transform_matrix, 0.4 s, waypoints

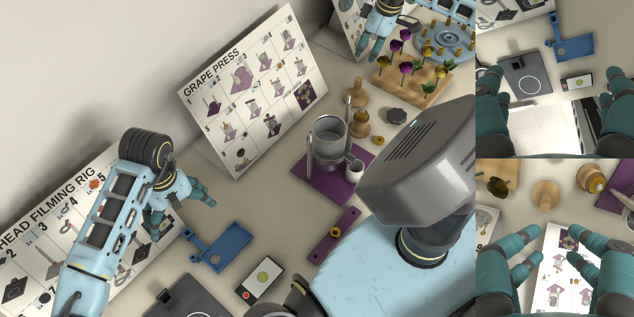R 557 -370 220, 17 12 -98, -55 84 1, 30, tips 19 -23 131, 19 23 131, -19 22 130, -19 -23 131. L 401 254 253, 0 0 -100, 0 -100 0, 112, tips 19 66 131, 19 -66 131, -19 -66 131, -19 66 131. Base. Camera -52 271 1014, 53 -20 -82, -51 -85 -13
right matrix: -0.819 -0.549 0.170 0.557 -0.534 0.836 0.124 -0.370 -0.210 0.011 -0.978 0.220; gripper: 0.030; thumb: 0.019 -0.023 0.131; index: 0.019 0.023 0.131; middle: -0.019 0.022 0.130; ring: -0.019 -0.023 0.131
left matrix: 1.000 0.000 -0.002 0.401 0.000 -1.000 -0.001 0.254 -0.002 0.001 -1.000 0.253; gripper: 0.112; thumb: 0.019 0.066 0.131; index: 0.019 -0.066 0.131; middle: -0.019 -0.066 0.131; ring: -0.019 0.066 0.131
base: 0.000 0.000 0.000

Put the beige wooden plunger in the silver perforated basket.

right matrix: -0.883 -0.396 0.253 0.565 -0.381 0.918 0.107 -0.387 -0.275 -0.002 -0.962 0.151; gripper: 0.034; thumb: 0.019 -0.025 0.131; index: 0.019 0.025 0.131; middle: -0.019 0.025 0.131; ring: -0.019 -0.025 0.131
left matrix: 1.000 0.000 -0.003 0.401 0.000 -1.000 -0.001 0.254 -0.003 0.001 -1.000 0.253
